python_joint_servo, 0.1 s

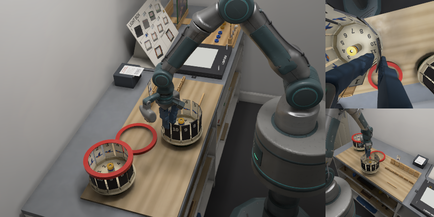R joints 7 32 113 2 35 38, 530 -54 144, 1 2 -100, 73 68 2, 16. Torso joints 260. Base. Camera 455 1032 1175, 6 -75 -65, -100 -2 -7
arm.servo_j([0.120, 0.564, 1.965, 0.042, 0.604, 0.671])
arm.gripper.move(0.016)
torso.move(0.260)
base.move(0.000, 0.000, 0.000)

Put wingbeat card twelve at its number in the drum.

arm.servo_j([0.118, 0.545, 1.961, 0.041, 0.627, 0.675])
